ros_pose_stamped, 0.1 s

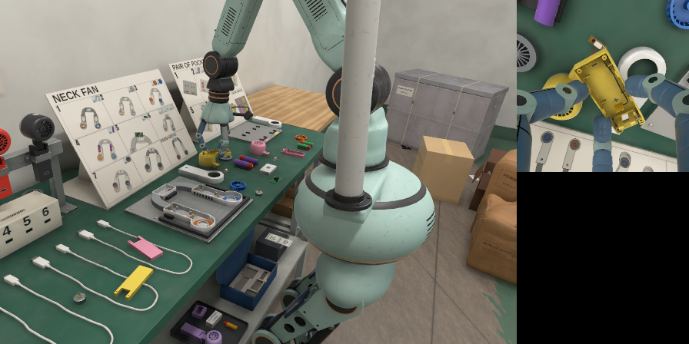R 371 -14 877, 0 3 -100, -1 100 3, 36, tips 0 -23 146, 26 15 147, -21 12 146. Base. Camera -218 847 1315, 41 -80 -44, -87 -49 8
pose: {position: {x: 0.3713, y: -0.0136, z: 0.8771}, orientation: {x: 0.003, y: -1.000, z: -0.017, w: 0.001}}
gripper: {position: 0.0358}
thumb: {thumb_x: 0.0000, thumb_y: -0.0228, thumb_z: 0.1457}
index: {index_x: 0.0263, index_y: 0.0153, index_z: 0.1472}
middle: {middle_x: -0.0214, middle_y: 0.0118, middle_z: 0.1457}
base: {forward: 0.0000, left: 0.0000, turn_left: 0.000}

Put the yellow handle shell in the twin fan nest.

pose: {position: {x: 0.3777, y: -0.0761, z: 0.8761}, orientation: {x: -0.063, y: -0.998, z: -0.013, w: 0.002}}
gripper: {position: 0.0205}
thumb: {thumb_x: 0.0000, thumb_y: -0.0192, thumb_z: 0.1447}
index: {index_x: 0.0141, index_y: 0.0071, index_z: 0.1430}
middle: {middle_x: -0.0174, middle_y: 0.0142, middle_z: 0.1451}
base: {forward: -0.0002, left: -0.0001, turn_left: 0.000}
